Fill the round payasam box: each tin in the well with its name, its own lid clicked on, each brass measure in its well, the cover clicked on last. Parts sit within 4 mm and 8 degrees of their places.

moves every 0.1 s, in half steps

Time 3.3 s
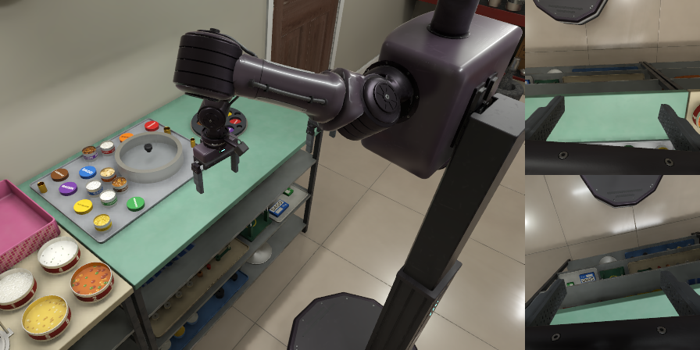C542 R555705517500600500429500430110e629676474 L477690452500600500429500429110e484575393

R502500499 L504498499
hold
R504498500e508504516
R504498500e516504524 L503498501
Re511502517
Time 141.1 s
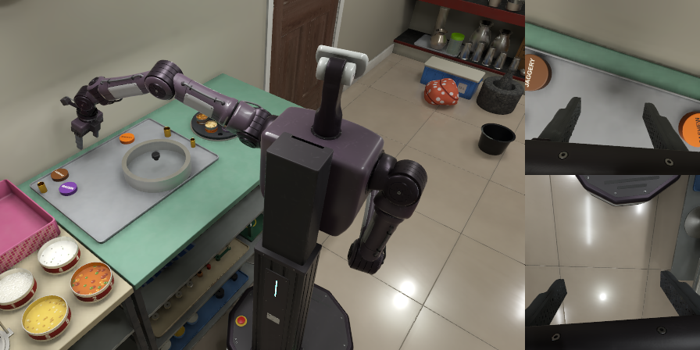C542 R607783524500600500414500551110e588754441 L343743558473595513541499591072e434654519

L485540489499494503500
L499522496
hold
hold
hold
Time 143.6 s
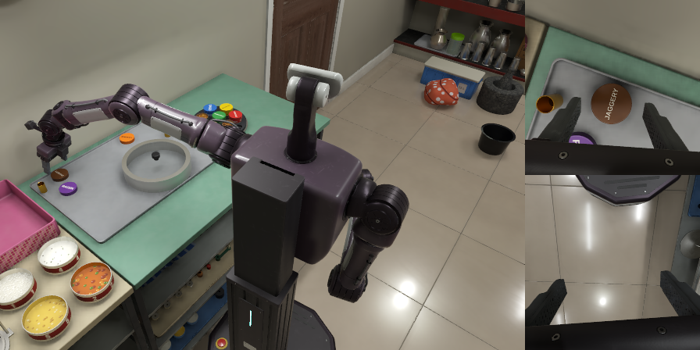C542 R589783500500600500414500551110e569754417 L322749532472595512539500592072e414659496

L504530499
L504546499
L501548497500500500476
L501534497
L501514497
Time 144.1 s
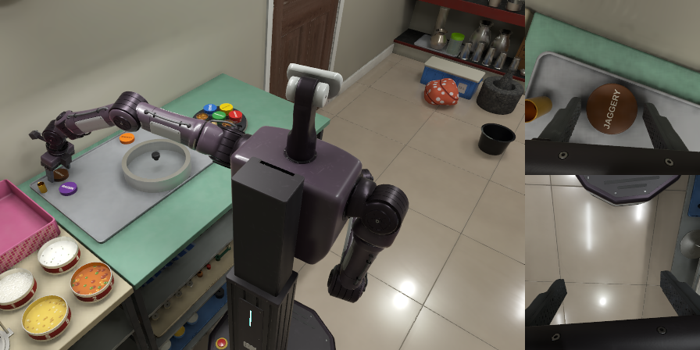C542 R589783500500600500414500551110e569754417 L322760532472595512539500592072e413666497

L503502497
hold
hold
hold
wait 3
L504496499
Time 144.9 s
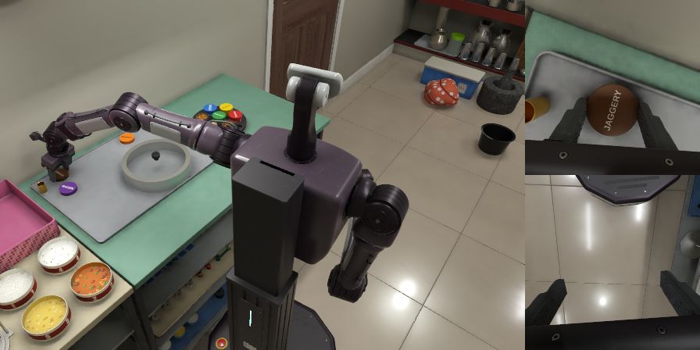C542 R589783500500600500414500551110e569754417 L322761532472595512539500592058e413666497

hold
L503498497
hold
hold
L504494499
L504474500
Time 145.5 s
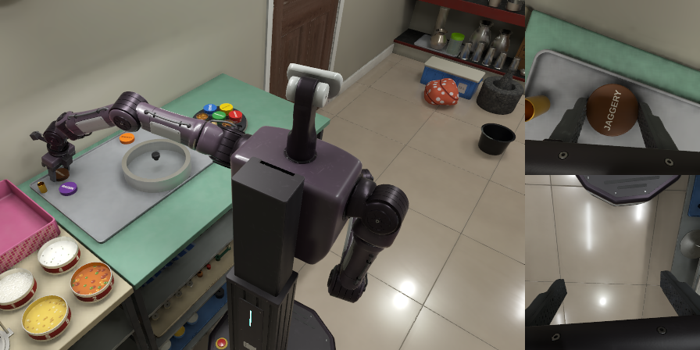C542 R589783500500600500414500551110e569754417 L323760532472595512539500592058e413666497

L509452501500502500500
L526434512500510500500
L546428530500518500500
L565440548502526499500
L580460557501532497500
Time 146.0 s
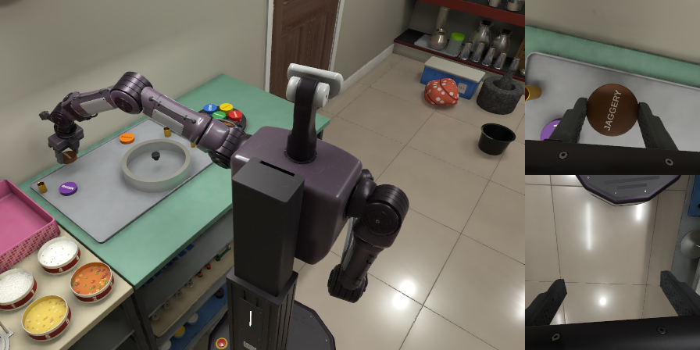C542 R589783500500600500414500551110e569754416 L334744541474595516553500585058e418649495

L586478561499536498500
L586488561500536500500
L586494563502536499500
L586496561502536499500
L587498561500536500500
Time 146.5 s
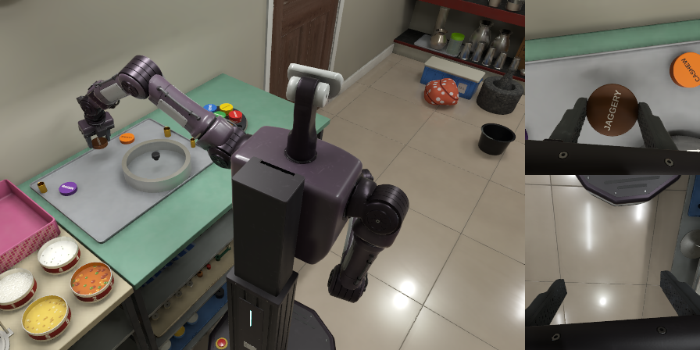C542 R589783500500600500414500551110e569754417 L358742559481595524579500562058e425638497

L587498561500536500500
L588498563502534499500
L587498561501534497500
L587498559500536500500
L587498561500536500500
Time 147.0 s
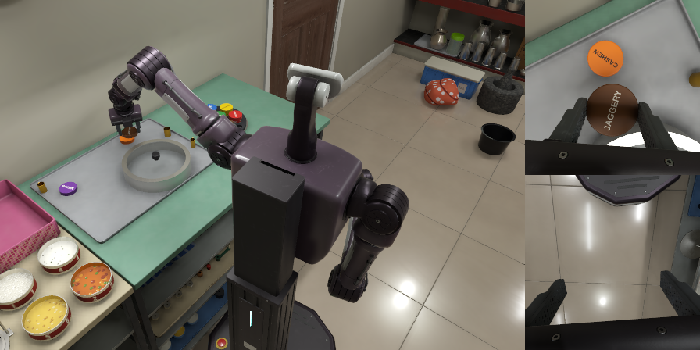C542 R589783500500600500414500551110e569754416 L382742577490595529595500531058e430634502

L587498561500536500500
L587498561502536499500
L587498561502536499500
L587498559500536500500
L589496558500534500500
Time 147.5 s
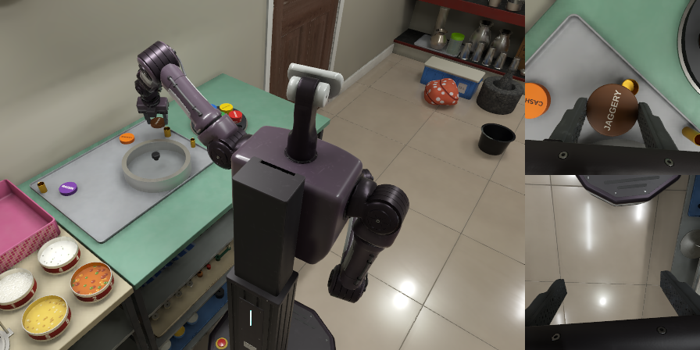C542 R589783500500600500414500551110e569754416 L404742593499595531600500501058e434634510

L589496558501534497500
L587496559502536499500
L587498559500536500500
L589498558500536500500
L587500559502536499500
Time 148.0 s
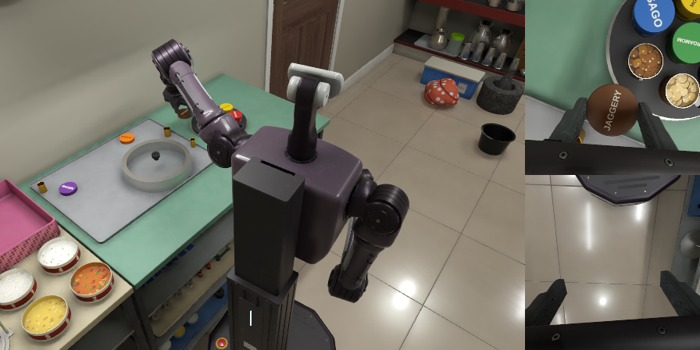C542 R589783500500600500414500551110e569754416 L431742612511595528593500463058e441638522

L581508555502532499500
L572516548502528499500
L550522530502520499500
L527524513500512500500
L510516505
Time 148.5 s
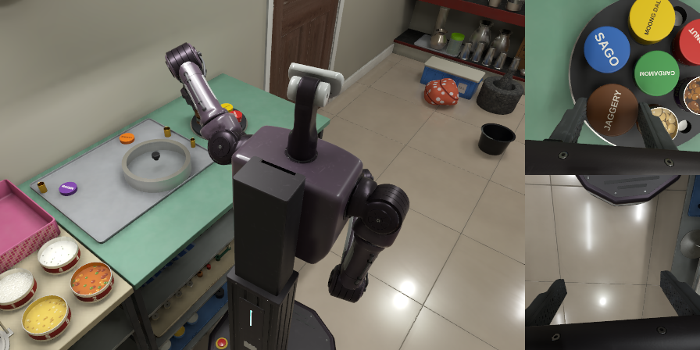C542 R589783500500600500414500551110e569754416 L445748622517595525584500446058e447644532

hold
hold
hold
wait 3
L499496496
hold
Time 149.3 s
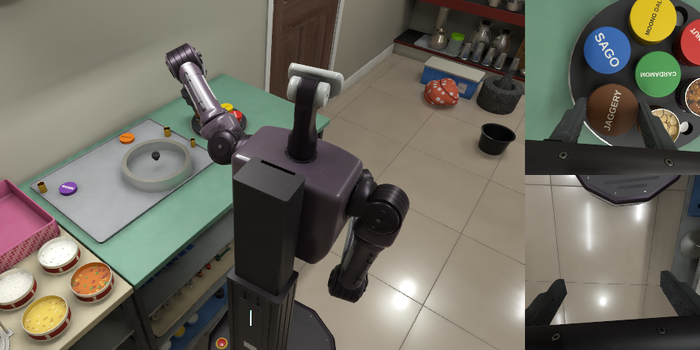C542 R589783500500600500414500551110e569754416 L445748622517595526584500446058e447645533

hold
hold
L501504497
L501510497
L501514497
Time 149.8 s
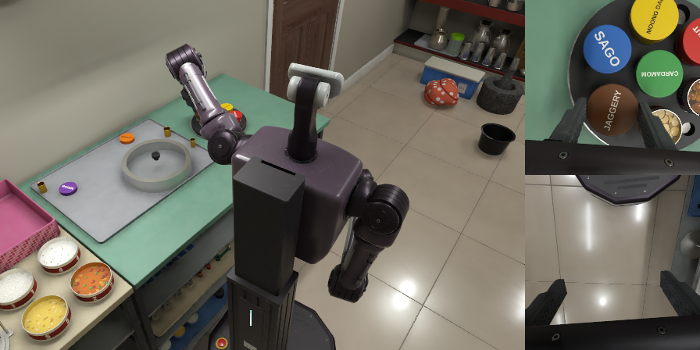C542 R589783500500600500414500551110e569754416 L445750622517595526584500446058e447646533

L501516497
L501510497
hold
hold
hold
L501506497
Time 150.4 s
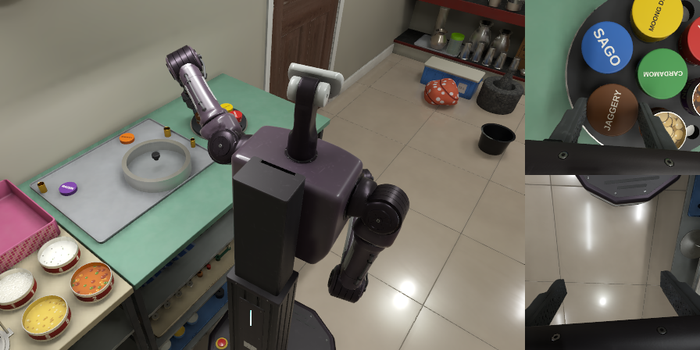C542 R589783500500600500414500551110e569754416 L445752622517595526584500446058e447647534

L501516497
L500524500
L502530499
L502530499
hold
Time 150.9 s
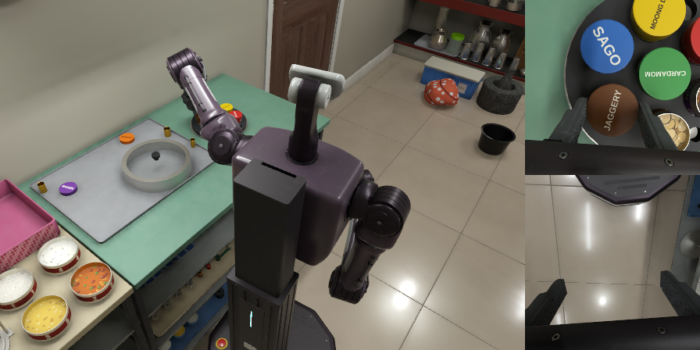C542 R589783499500600500414500551110e570754416 L445754622517595527584500446058e447650535

L499518498
L499506496498500501510
L499502496498500501506
hold
hold
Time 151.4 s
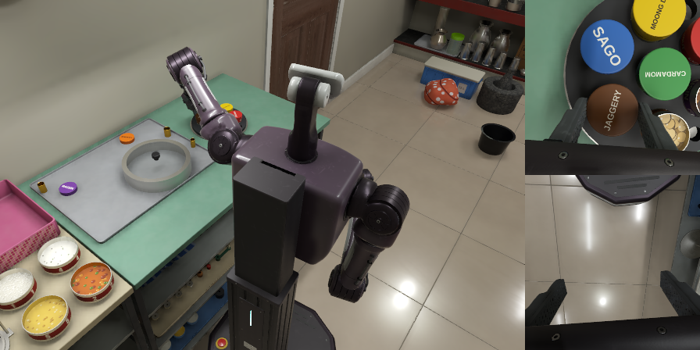C542 R589783500500600500414500551110e569754417 L445754622517595526584500446058e447649535

hold
hold
hold
hold
hold
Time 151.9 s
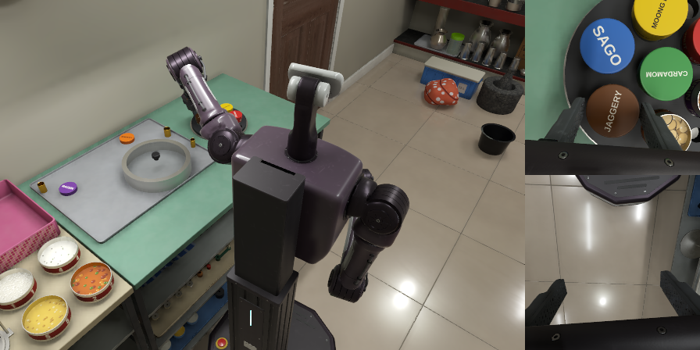C542 R589783500500600500414500551110e569754416 L445754622517595526584500446064e447649535

L501474497
L499448496
L488426492500496500500
L470422484498488501510
L442448473496478501500
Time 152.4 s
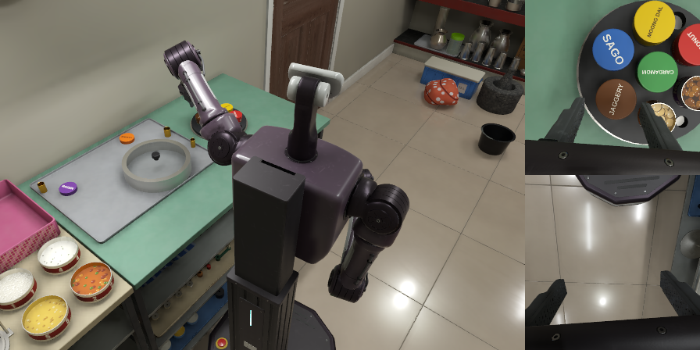C542 R589783500500600500414500551110e569754416 L441740621515595526586500449064e447641529

L415482462494468502500
L402500456494464502500
L402500456494464502500
L401498454494464502500
L404498455494464502500
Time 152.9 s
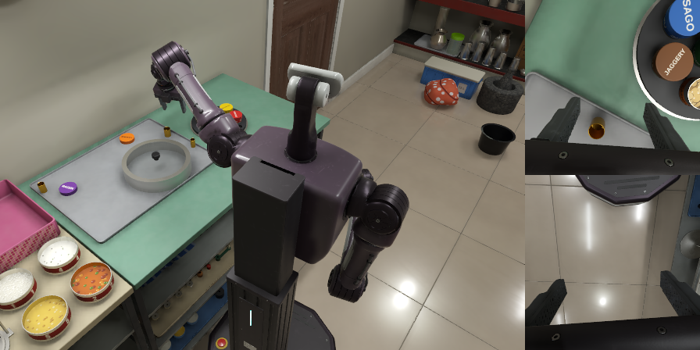C542 R589783500500600500414500551110e569754416 L415738610506597524598499480074e440640522

L404498455494464502500
L404498455494464502500
L403498454494464500500
L403498454494464500500
L404498455494464500500
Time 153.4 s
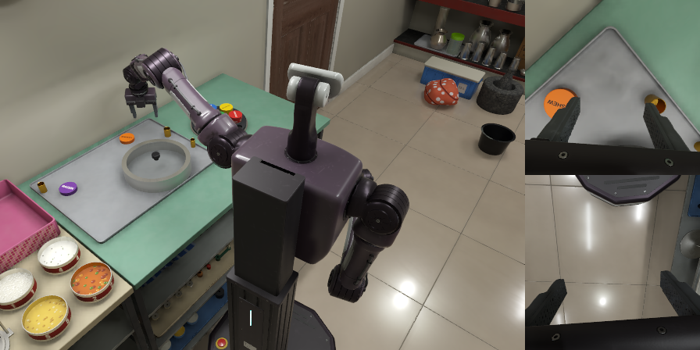C542 R589783500500600500414500551110e569754416 L388739598498598519599500515074e433644519

L408502456496466500500
L424522463496472500500
L444544472496478500500
L470548484498488501500
L492540495
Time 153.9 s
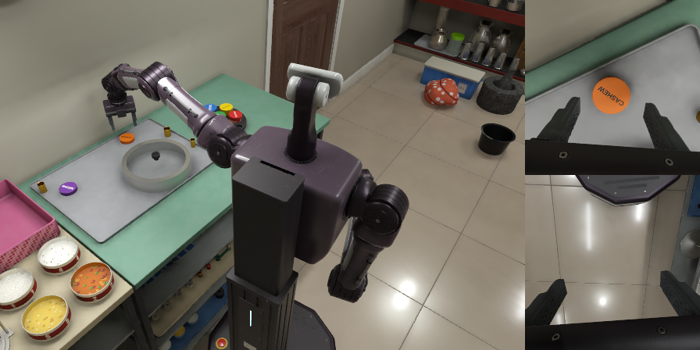C542 R589783500500600500414500551110e569754416 L370747590495599514593500538074e428655521

L503520497
hold
hold
hold
L501520497
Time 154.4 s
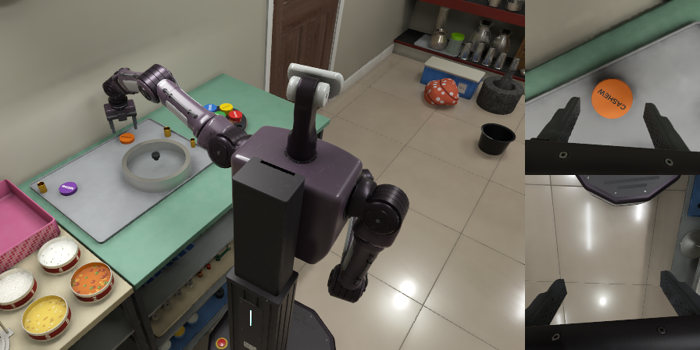C542 R589783500500600500414500551110e569754416 L370750589494599514593500538074e428657521

L501540497
L500548496
L501542497500500500474
L500526496
L500508496
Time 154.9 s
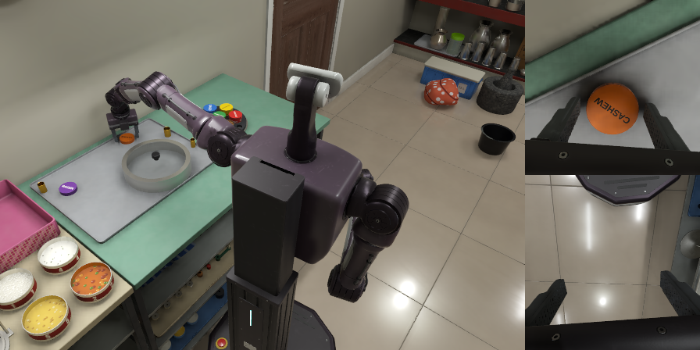C542 R589783500500600500414500551110e569754416 L370761590494599514593500538074e427664523

L503498497
hold
hold
hold
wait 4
L502496495
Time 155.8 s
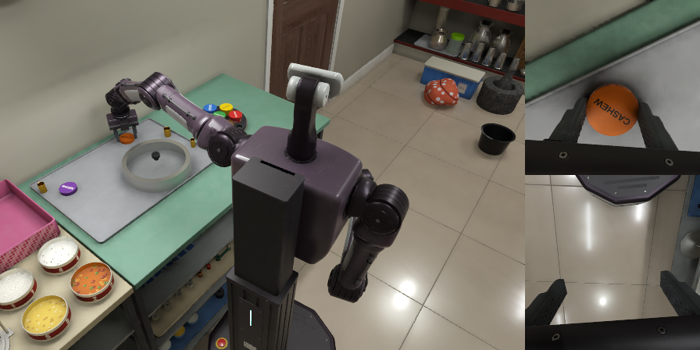C542 R589783500500600500414500551110e569754416 L370761590494599514593500538058e427664523

hold
L502496495
hold
hold
L505474496
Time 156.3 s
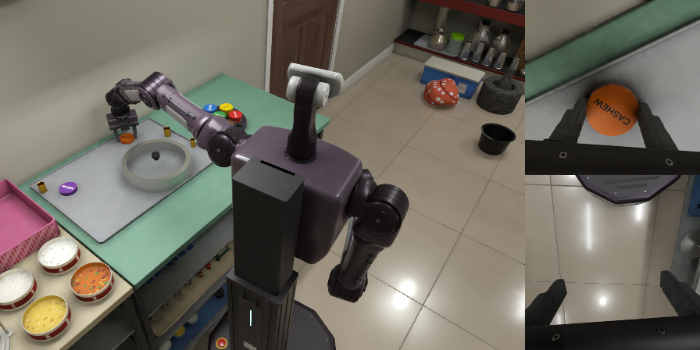C542 R589783500500600500414500551110e569754416 L370761589494599514593500538058e427664523

L510450498
L529432502500502500500
L551430504500504500500
L575440510500508500500
L590458513500508500500
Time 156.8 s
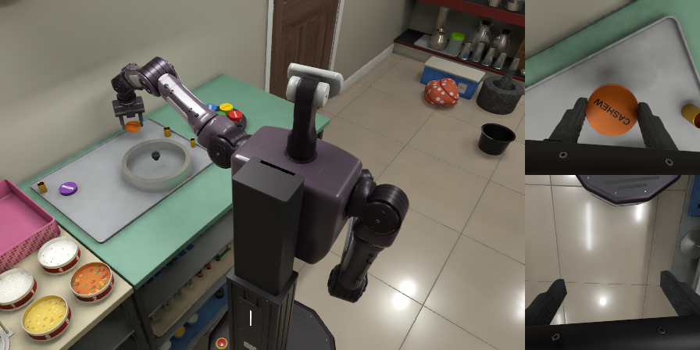C542 R589783500500600500414500551110e569754416 L378747591494599515593500536058e431649520

L596476517500508500500
L599486518499510498500
L601494517499510498500
L603496518500508500500
L601498519500508500500
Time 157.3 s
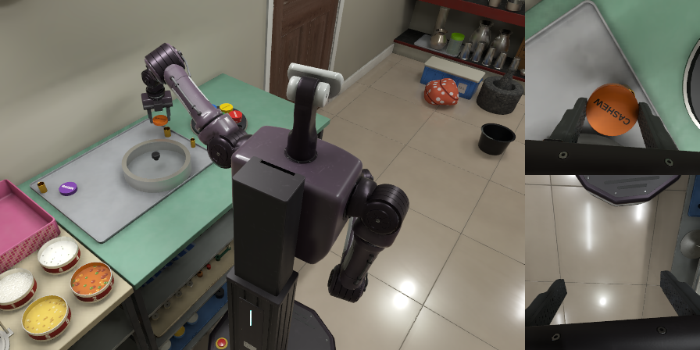C542 R589783500500600500414500551110e569754416 L405742597496599515596500527058e437639519

L601498517500510500500
L601498517502510499500e530486516
L603496518502508499500
L603498516500508500500
L599502518499510498500
